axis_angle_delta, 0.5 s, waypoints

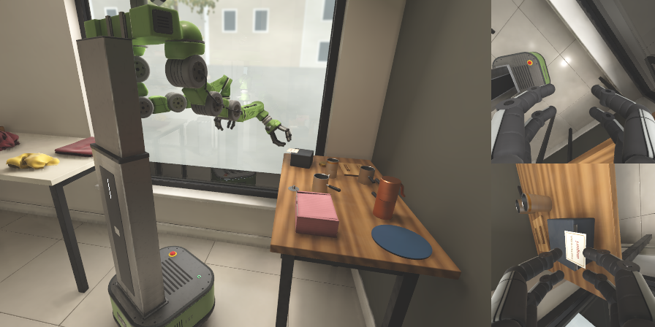R 716 -241 923, 25 -69 -68, -22 64 -73, 28, tips 19 -22 146, 18 22 147, -18 22 147, -18 -22 147. L 541 81 979, 0 0 -100, 98 -20 0, 50, tips 18 33 147, 18 -34 147, -18 -33 147, -18 33 147. Base. Camera -486 -991 1308, 70 62 -35, 67 -75 3

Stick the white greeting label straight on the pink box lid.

right position: 0.5 -1.9 -3.8; rotation: -0.28 0.65 0.71 0.7; gripper: 2.8; thumb: 0.0 0.0 0.1; index: 0.0 0.1 0.0; middle: 0.0 0.0 0.0; ring: 0.0 0.0 0.1
left position: 0.0 -0.1 0.0; thumb: 0.0 0.0 0.1; index: 0.0 0.0 0.0; middle: 0.0 0.0 0.0; ring: 0.0 0.0 0.0
base: 0.0 0.0 0.0
